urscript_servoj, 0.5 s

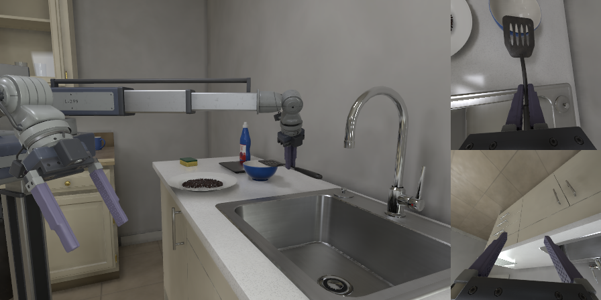R joints 0 4 15 0 -55 0, 606 -171 128, 57 0 -82, 0 100 0, 80. L joints 18 187 181 -26 -86 -59, 765 514 109, -6 44 -90, 68 68 28, 9. Torso joints 744. Camera 938 -457 308, -39 91 -15, 92 40 0
servoj([0.0029, 0.004, 0.015, 0.0030, -0.9585, -0.0020]) # right
rq_move(0) # right
servoj([0.3179, 0.187, 0.181, -0.4497, -1.4925, -1.0308]) # left
rq_move(228) # left
set_torso([0.744])

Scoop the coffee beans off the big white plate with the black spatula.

servoj([0.1998, 0.139, 0.133, -0.4074, -1.5166, -0.9113]) # left
rq_move(255) # left
